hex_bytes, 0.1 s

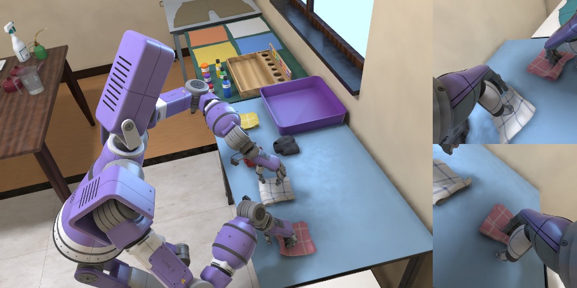R 69 1096 713, -10 99 -1, 98 10 14, 40, tips 15 19 124, 21 74 125, 4 74 125, -13 75 122. L 67 1013 913, 3 100 0, -97 3 23, 37, tips 15 -21 125, 21 -72 125, 4 -73 125, -13 -73 121. Base. Camera 1876, -9 66 75, 99 13 0

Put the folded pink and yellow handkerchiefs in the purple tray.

8007F97D98008008009658008008008008008008008008008008008008008008008008008009F8800800800800800800800800800800800800800800800
